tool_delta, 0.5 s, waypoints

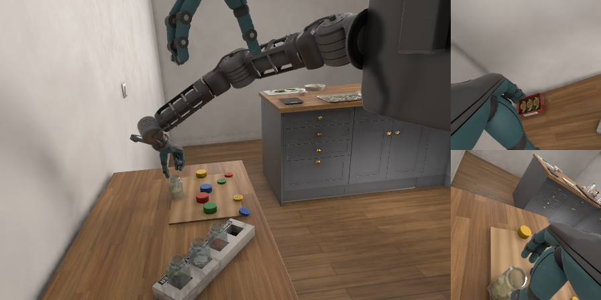R -230 469 1072, 1 100 0, 45 -1 89, 54, tips 14 12 124, 24 81 125, 6 81 125, -10 40 66. L -11 17 448, 0 100 0, 90 0 44, 96, tips 15 12 123, 21 -106 124, 4 -106 125, -13 -107 122. Base. Camera 591, -2 35 94, 100 6 0

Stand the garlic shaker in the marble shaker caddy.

R499500532500501500491t500507500i500496500m500496500r500500500 L500500500 B500500500
